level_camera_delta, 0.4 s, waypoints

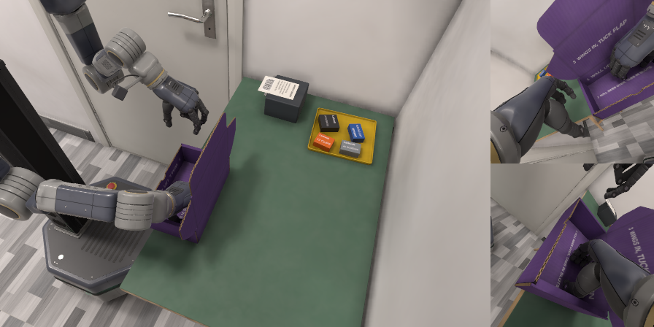R -134 767 401, 17 98 -4, 35 -2 93, 46, tips 13 18 123, 20 79 125, 4 79 125, -13 80 122, -28 82 109. L -139 655 592, 7 100 -2, -95 7 30, 47, tips 15 5 124, 21 -73 126, 5 -40 64, -7 -75 120, -20 -38 54. Base. Camera 1605, 2 81 59, 100 -2 0

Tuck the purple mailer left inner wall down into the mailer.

R505510499500500502502t501498501i501500501m500499500l500500500 L518500511501496501497t500491500i500490500m500494526r497491501l500503517 B500500500
